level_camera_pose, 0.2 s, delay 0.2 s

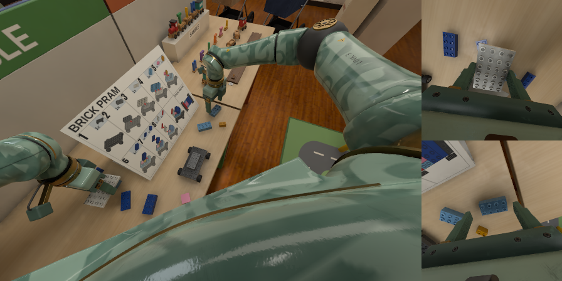R 18 501 467, 0 100 -1, 57 0 82, 84. L -337 451 76, 4 99 -11, -98 6 16, 63. Base. Camera 556, 0 88 48, 100 0 0
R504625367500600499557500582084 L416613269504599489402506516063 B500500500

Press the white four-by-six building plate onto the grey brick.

L442611271503599486403506522053
